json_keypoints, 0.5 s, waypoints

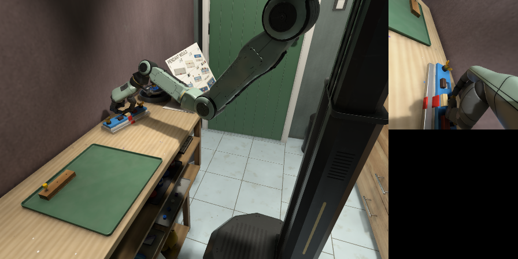R 770 -98 46, 25 -15 -96, 74 67 9, 1, tips 23 41 128, 24 69 131, 8 53 80, -13 50 71. Base. Camera 65 713 585, 32 -78 -54, -93 -37 -2
{"arm": {"points": [739.6, -79.4, 160.6, 762.3, -104.6, 45.1, 777.5, -90.9, 46.9], "thumb": [23.3, 41.3, 128.3], "index": [24.3, 68.7, 131.0], "middle": [8.3, 53.2, 79.8], "ring": [-13.3, 50.5, 71.1]}, "base": [0.0, 0.0, 0.000]}

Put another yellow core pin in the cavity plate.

{"arm": {"points": [742.1, -83.4, 159.6, 764.9, -108.3, 44.0, 779.6, -95.0, 45.7], "thumb": [24.0, 44.0, 127.5], "index": [25.3, 65.7, 129.0], "middle": [8.3, 53.2, 79.7], "ring": [-13.3, 50.5, 71.0]}, "base": [-0.1, 0.0, 0.000]}
